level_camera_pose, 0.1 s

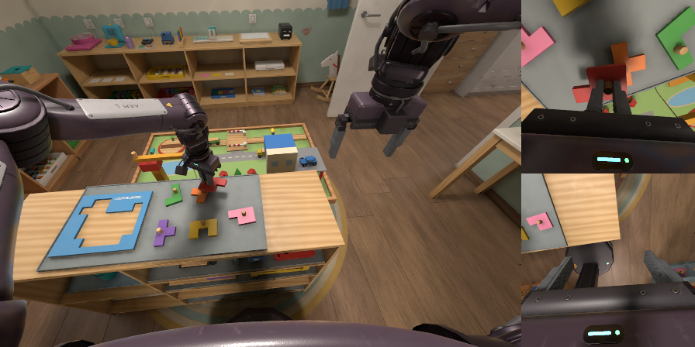R 212 286 310, 0 100 0, 100 0 4, 110. L -191 538 434, 0 100 0, -91 0 41, 13. Base. Camera 624, -1 76 65, 100 1 0
R553571327500600500600500504110 L452635358500600500409500541013 B500500500

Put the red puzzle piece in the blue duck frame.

R553572327 L437635353500600500419499558000
